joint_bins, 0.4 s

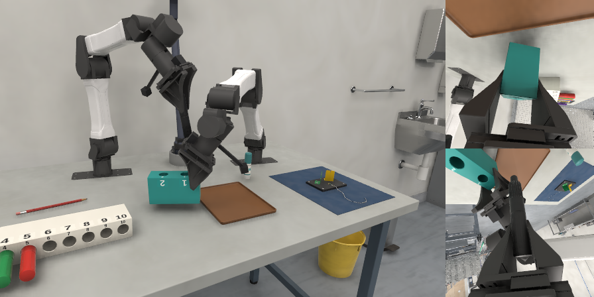R joints 37 -5 80 65 78 0, 308 -68 276, 38 54 -75, -70 70 15, 24. L joints 39 41 60 67 56 -67, 392 -52 80, -22 -55 -81, 94 -34 -2, 50. Camera 1154 -266 421, -89 34 -29, 34 94 5

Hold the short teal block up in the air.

129 128 128 130 121 131 47 128 77 184 112 149 157 135
